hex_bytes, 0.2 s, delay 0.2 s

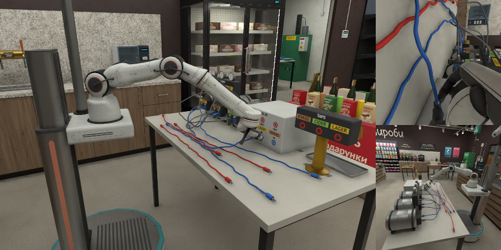R 372 511 1299, 67 64 38, -49 0 87, 2, tips 24 50 154, 26 82 157, 9 64 88, -14 62 78, -31 60 71. Base. Camera 1362, 0 32 95, 100 1 0

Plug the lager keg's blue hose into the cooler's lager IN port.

8028007F9800800800FFC8007F380780280780C800800800800800800800800800800800800
